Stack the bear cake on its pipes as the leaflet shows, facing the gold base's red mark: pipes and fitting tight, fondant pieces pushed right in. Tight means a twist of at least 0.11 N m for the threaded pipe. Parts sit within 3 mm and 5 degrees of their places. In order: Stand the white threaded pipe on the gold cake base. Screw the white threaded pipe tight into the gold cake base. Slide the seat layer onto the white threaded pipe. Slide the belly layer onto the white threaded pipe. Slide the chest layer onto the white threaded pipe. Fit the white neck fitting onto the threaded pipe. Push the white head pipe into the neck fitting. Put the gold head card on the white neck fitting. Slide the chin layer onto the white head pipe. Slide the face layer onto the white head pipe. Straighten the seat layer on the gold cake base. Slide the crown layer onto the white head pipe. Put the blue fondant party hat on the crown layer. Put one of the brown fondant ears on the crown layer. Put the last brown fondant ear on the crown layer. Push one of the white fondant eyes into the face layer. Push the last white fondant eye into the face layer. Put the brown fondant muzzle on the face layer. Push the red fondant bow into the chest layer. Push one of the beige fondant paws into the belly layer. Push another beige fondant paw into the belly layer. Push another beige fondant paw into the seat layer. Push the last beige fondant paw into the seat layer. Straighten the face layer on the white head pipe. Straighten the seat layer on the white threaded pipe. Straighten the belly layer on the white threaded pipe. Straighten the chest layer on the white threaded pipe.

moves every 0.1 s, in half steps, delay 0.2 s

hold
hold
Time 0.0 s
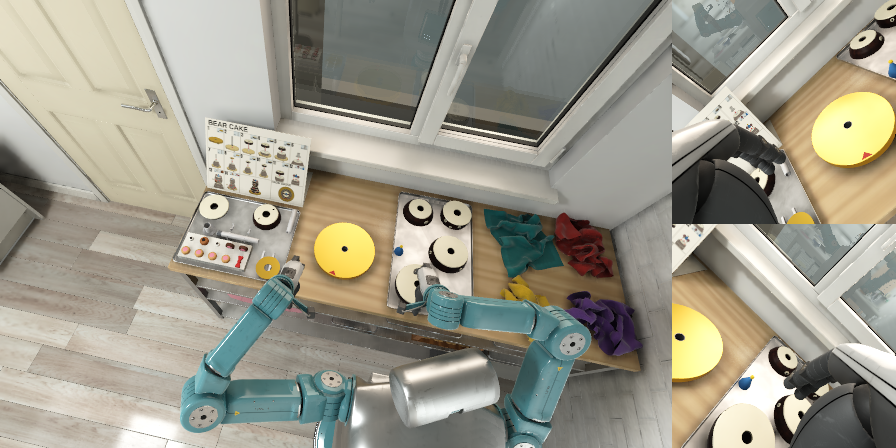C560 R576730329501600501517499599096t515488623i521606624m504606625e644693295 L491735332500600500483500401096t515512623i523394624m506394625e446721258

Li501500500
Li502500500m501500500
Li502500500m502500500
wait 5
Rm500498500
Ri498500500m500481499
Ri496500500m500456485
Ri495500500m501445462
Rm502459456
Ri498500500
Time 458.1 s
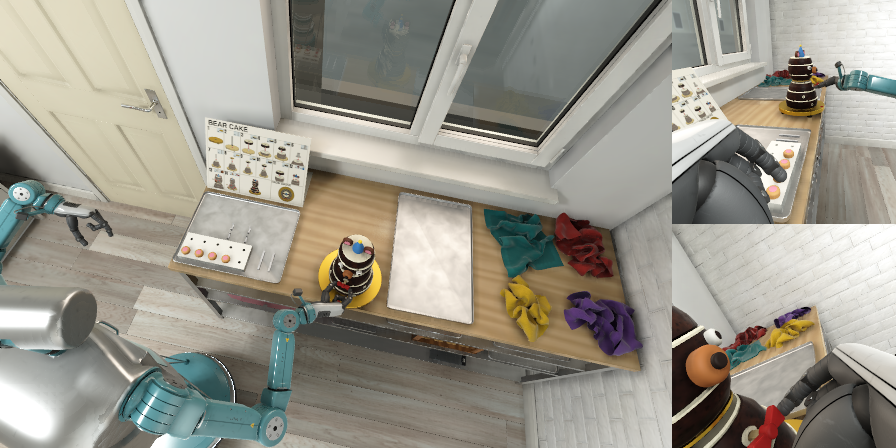C560 R528781347540534585591499458025t516519624i515574625m506544565e476780247 L329761375535575443408514463044t515494624i515413626m506456575e255761342

R505502510
R505502510
hold
R501500503
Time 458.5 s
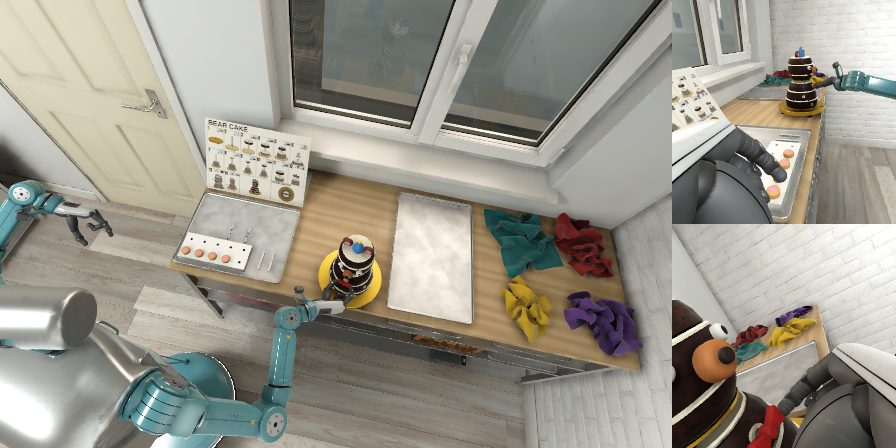C560 R529781350539534585591499458025t516519624i515574625m506544565e475781250 L329761375535575443408514463044t515494624i515413626m506456575e255761342

hold
hold
Rt501505500i500496500
Rt500502500i500499500
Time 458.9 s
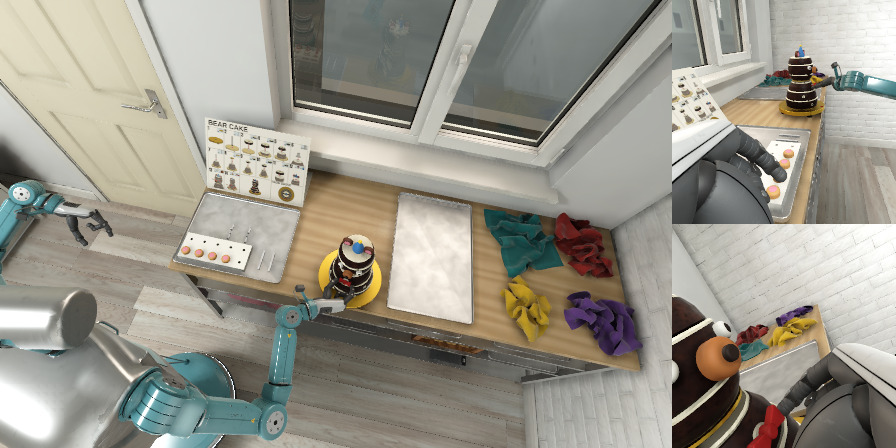C560 R530781351540534585591499458025t516519624i515574625m506544565e475781251 L329761375535575443408514463044t515494624i515413626m506456575e255761342

Rt500499500i500501500
Rt500498500i500501500
Rt500498500i500501500
Rt500498500i500502500
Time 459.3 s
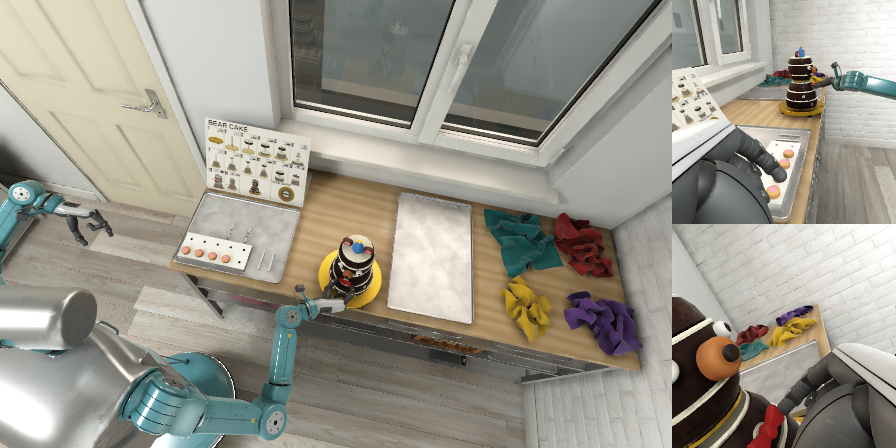C560 R529781351540534585591499458027t516518624i515576625m506544565e475781251 L329761375535575443408514463044t515494624i515413626m506456575e255761342

Rt500495500i500505500m500500502
Ri500505500m500499505
Rm500500506
Rm500500506
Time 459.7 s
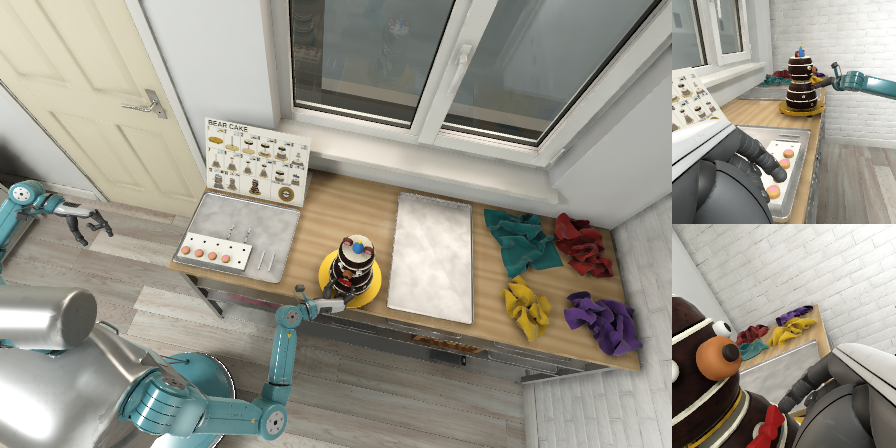C560 R529781351540534585591499458032t516515624i515579625m506544566e475781251 L329761375535575443408514463044t515494624i515413626m506456575e255761342

R499498497m500500505
R494496492e506492489
R489492483498498499500t500504500i500497500
R471492479494492494500
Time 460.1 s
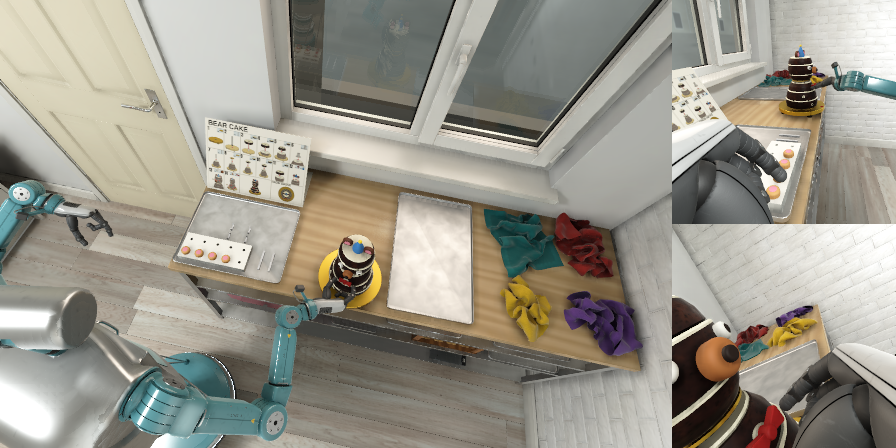C560 R529781350540534585591499458035t516512624i515581625m506543573e475781250 L329761375535575443408514463044t515494624i515413626m506456575e255761342

R449492482488484485500t500507500i501493500m500500498
R426498499477474475500t499500500i500499500m500500501
R407506516470464466500t500504500i500496500m500500499e509480474
R394512528466458458500t499499500i499501500m500500501e514478484
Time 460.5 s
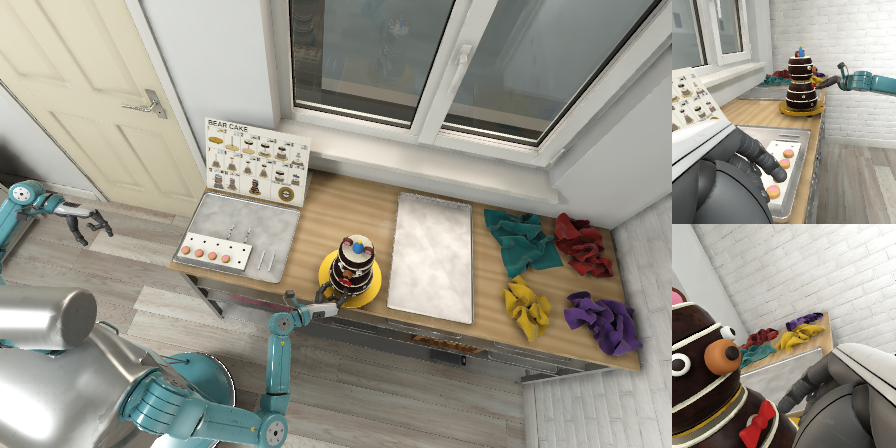C560 R521780346535537586594489466028t516517624i516576625m506543573e476779244 L329761375535575443408514463044t515494624i515413626m506456575e255761342

R389512532463454455500t500499500e515482495
R390512533462454457500i500502500e513486505
R392510534464456457500e514488514
R395510533464456457500
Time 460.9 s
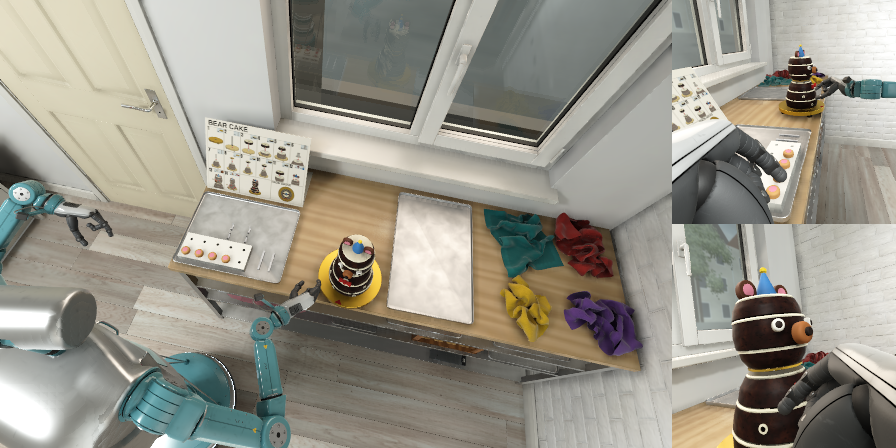C560 R498783352523551583590456502028t515517624i515577625m506543574e479775240 L329761375535575443408514463044t515494624i515413626m506456575e255761342

R395510533464456457500
R395510533464456459500
R392510534464456459500e508498550
R392512534464456459500e506498561
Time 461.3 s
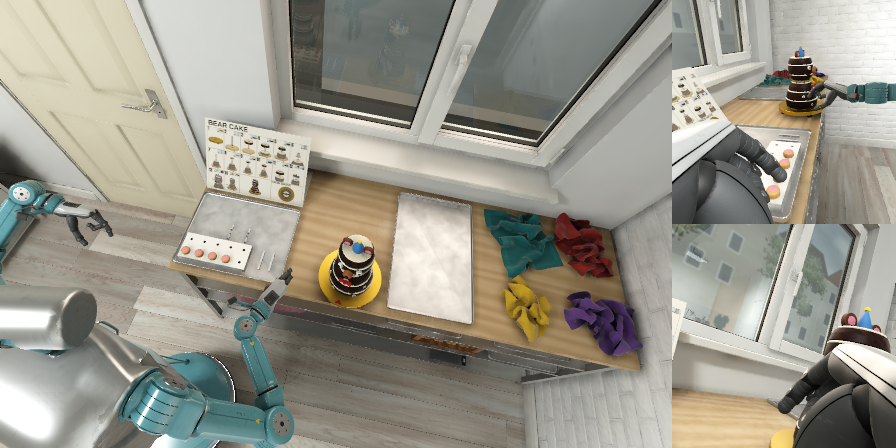C560 R474785359517566573565437542029t515516624i515577625m506543574e481774245 L329761375534575443408514463044t515494624i515413626m506456575e255761342

R392512534464456459500e500502572
R392512534464456459500e494504583
R390512533464456459500e488500593
R388512534462454457500e480496610
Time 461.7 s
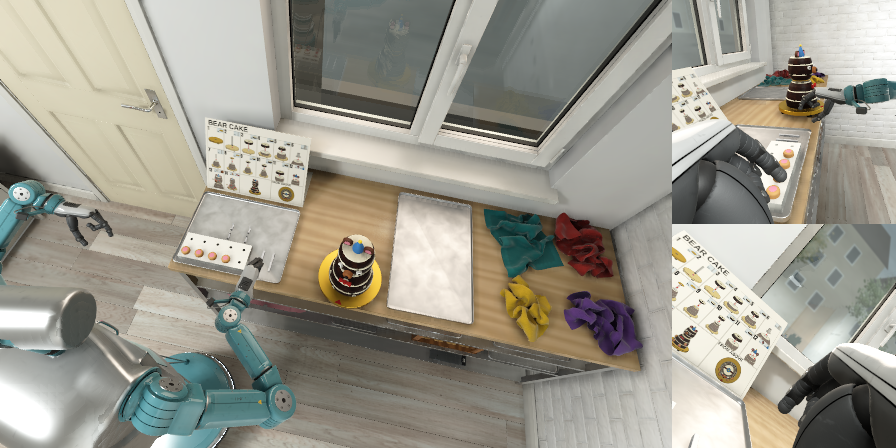C560 R448789366519580557521440577029t515516624i515577625m506543574e481775262 L329761375534575443408514463044t515494624i515413626m506456575e255761342

R383512537462454457500e468490620
R383514535462454457500e456482624
R389512532464456457500
R394512530465458460500
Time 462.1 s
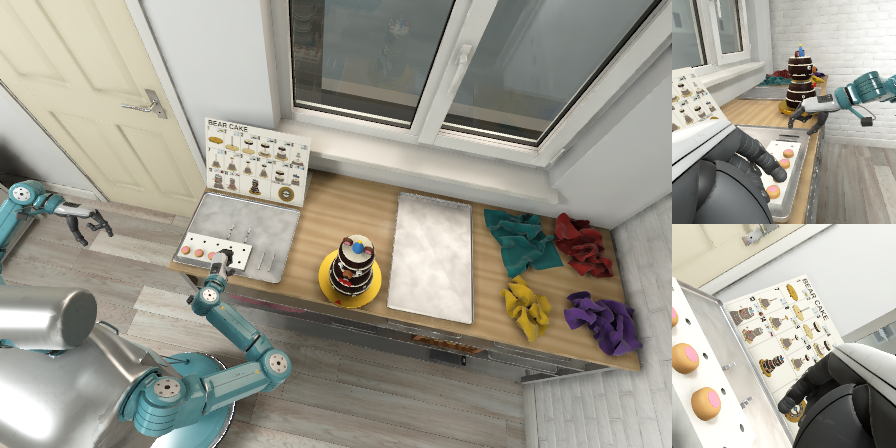C560 R427791372528585544481460590029t515516624i515577625m506543574e476774281 L329761375534575443408514463044t515494624i515413626m506456575e255761342

R403510529469462463500
R424508522476470472500
R451506512483480483500
R479502505492490493500
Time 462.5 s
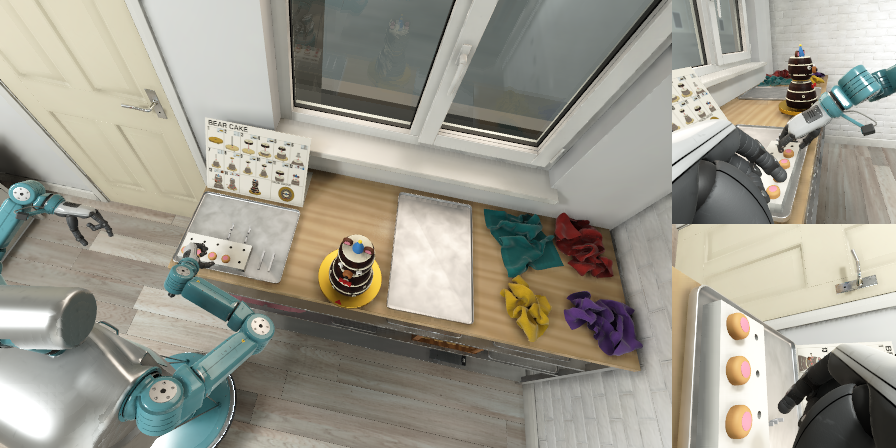C560 R406794378542584533448492585029t515516624i515577625m506543574e463768305 L329761375534575443408514463044t515494624i515413626m506456575e255761342

R495500502
hold
hold
R507512505
R516526510e509502493
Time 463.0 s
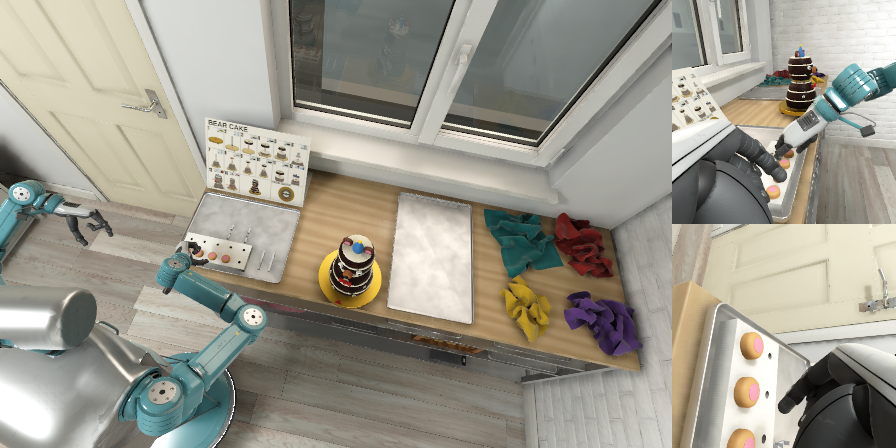C560 R401794379545584532442500582029t515516624i515577625m506543574e457766311 L329761375535575443408514463044t515494624i515413626m506456575e255761342

R522538514
R526542518
R519534513
R512522508500500500500
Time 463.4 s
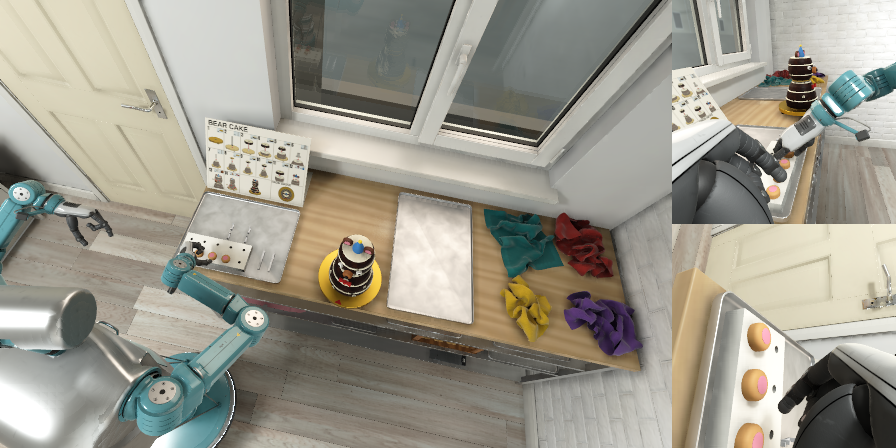C560 R405800382545584532443500582029t515516624i515577625m506543574e459767308 L329761375535575443408514463044t515494624i515413626m506456575e255761342

R505510504
hold
hold
Rt500505500i500495500
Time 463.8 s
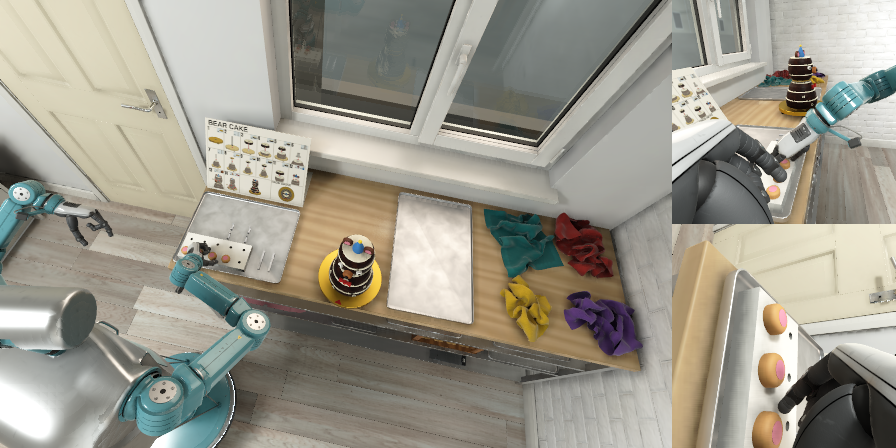C560 R407805383545584531443500582029t515516624i515577625m506543574e460768307 L329761375535575443408514463044t515494624i515413626m506456575e255761342

hold
Rt500505500i500495500
Rt500505500i500495500
Rt500504500i500495500
Rt500504500i500495500
